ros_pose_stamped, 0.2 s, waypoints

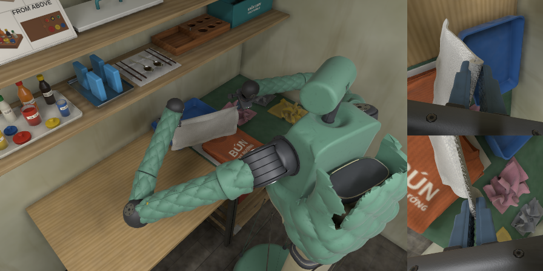R 650 -57 364, 45 -6 -89, 88 -11 45, 5. L 699 331 364, 45 -6 -89, 88 -11 45, 11. Base. Camera -403 751 1440, 62 -34 -71, -48 -88 0
right_pose: {position: {x: 0.6500, y: -0.0573, z: 0.3635}, orientation: {x: 0.730, y: 0.643, z: 0.155, w: 0.175}}
right_gripper: {position: 0.0048}
left_pose: {position: {x: 0.6994, y: 0.3313, z: 0.3635}, orientation: {x: 0.728, y: 0.645, z: 0.152, w: 0.177}}
left_gripper: {position: 0.0115}
base: {forward: 0.0000, left: 0.0000, turn_left: 0.000}

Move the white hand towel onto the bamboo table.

right_pose: {position: {x: 0.6497, y: -0.0567, z: 0.3637}, orientation: {x: 0.729, y: 0.643, z: 0.154, w: 0.176}}
right_gripper: {position: 0.0000}
left_pose: {position: {x: 0.6994, y: 0.3326, z: 0.3634}, orientation: {x: 0.728, y: 0.645, z: 0.153, w: 0.177}}
left_gripper: {position: 0.0063}
base: {forward: 0.0004, left: 0.0116, turn_left: 0.117}
